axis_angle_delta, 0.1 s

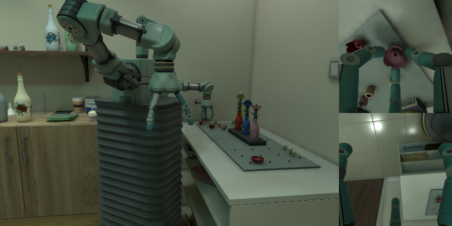R 388 -426 280, 0 0 -100, 0 100 0, 142, tips 0 -82 147, 71 41 147, -71 41 147. L 112 724 49, 0 0 -100, -50 87 0, 38, tips 0 27 146, 25 -14 146, -23 -13 147. Base. Camera 766 -1101 451, -46 87 -19, 88 47 1

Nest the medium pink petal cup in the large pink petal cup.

left position: 1.9 -1.5 3.8; rotation: -0.03 0.02 -1.00 0.3; gripper: 2.3; thumb: 0.0 -0.5 -0.2; index: -0.8 0.4 -0.3; middle: 0.9 0.5 -0.3
base: 0.0 0.0 0.0
